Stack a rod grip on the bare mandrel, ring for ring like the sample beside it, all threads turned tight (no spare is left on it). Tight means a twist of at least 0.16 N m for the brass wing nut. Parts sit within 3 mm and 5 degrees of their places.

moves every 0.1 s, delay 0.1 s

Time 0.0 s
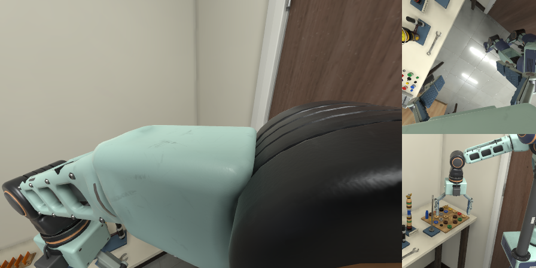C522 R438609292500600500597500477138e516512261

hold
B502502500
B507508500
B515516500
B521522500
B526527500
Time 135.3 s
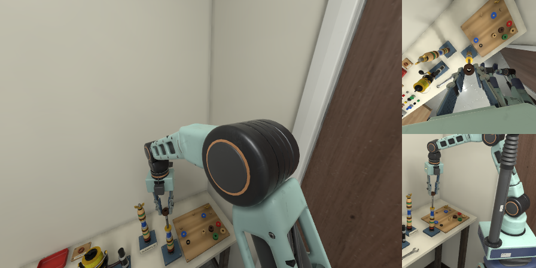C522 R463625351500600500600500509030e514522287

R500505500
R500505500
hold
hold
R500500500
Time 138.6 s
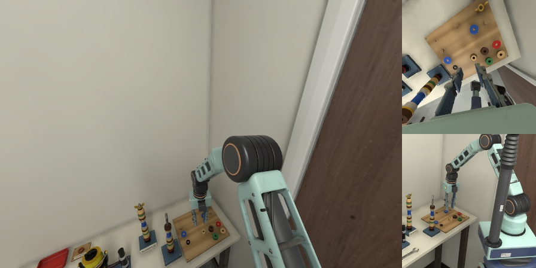C522 R504670369500600500597501524038e527537311

R545525507500491499500
R545525508500490500500
R544524508501489500500
R538520506501491500500
R528515504500493499500
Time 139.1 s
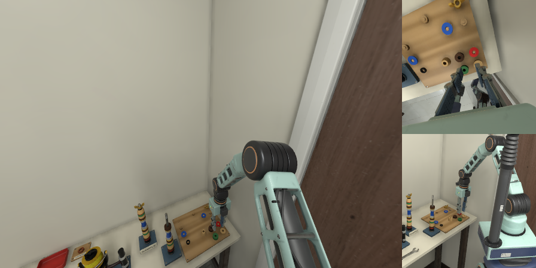C522 R527683372499600500591501542038e541544318

R514507502
hold
R500500500501500500500
hold
hold
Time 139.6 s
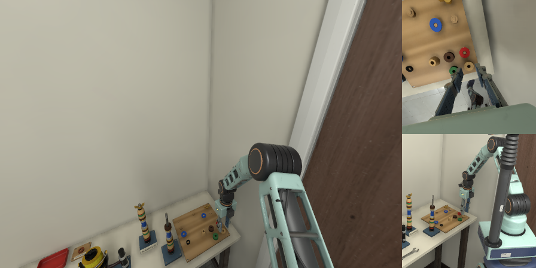C522 R531685373500600500589500545038e543545319

hold
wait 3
R500506500
R500513500
R500517500
R500517500
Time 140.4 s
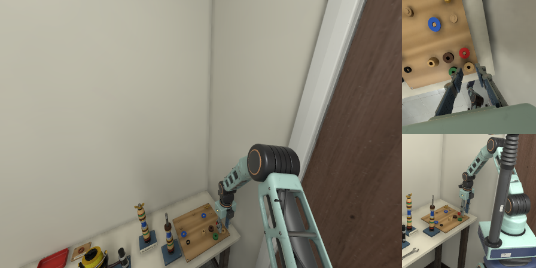C522 R531689372500600500590500545038e542549321

R500511500
R500505500
hold
hold
R499500500500500500486
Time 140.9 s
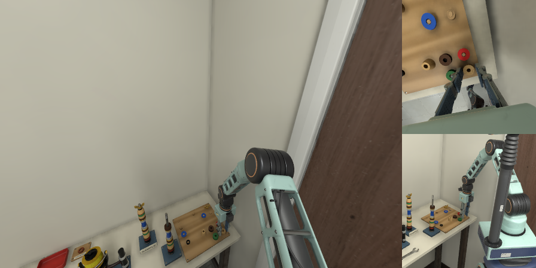C522 R531693372500600500590500545038e542551323

hold
R500500500
hold
hold
hold
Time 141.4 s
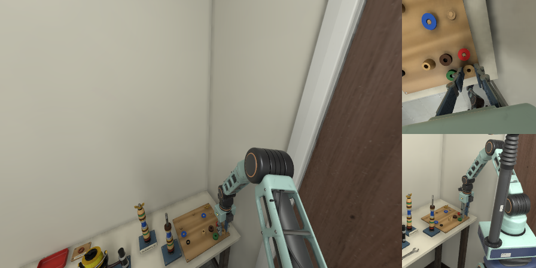C522 R531693372500600500590500545030e542551323

R500500500500500500490
hold
hold
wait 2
R499487500
R498473500
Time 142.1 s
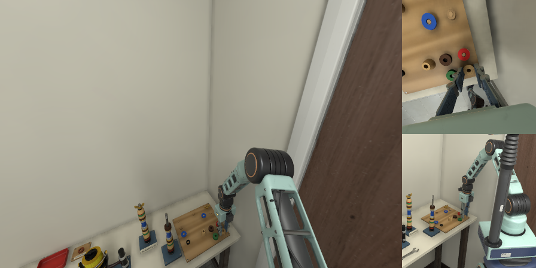C522 R531692372500600500590500545030e542549322

R490462498500502500500
R481458497499503500500
R471459496499504500500
R465464495499505500500
R462466495500506500500
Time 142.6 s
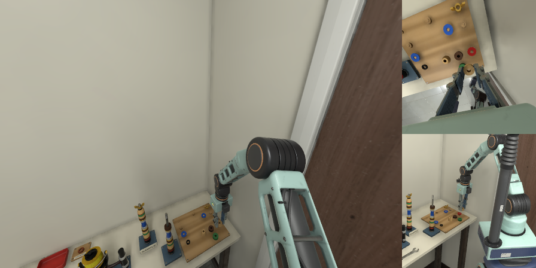C522 R521671371500600500592500540030e536536312

R462466495500506500500
R462465495499505500500
R462465495499505500500
R462465495500506500500
R463466495500506501500
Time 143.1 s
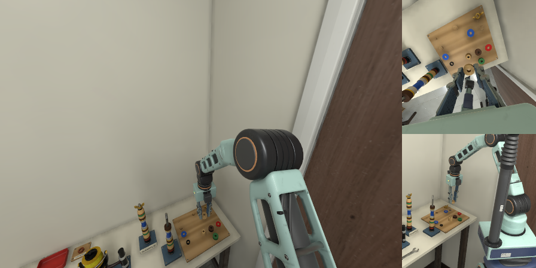C522 R500652369501600500596499530030e527529302

R463466495500505501500
R462466495500505500500
R462467494500506500500
R461467492500506500500
R461471487499506500500
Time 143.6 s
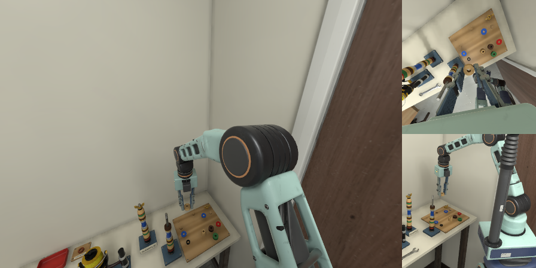C522 R479633366500600501598500519030e519526296

R461476483499506501500
R468485482500505501500
R478494483500504500500
R488499489
hold
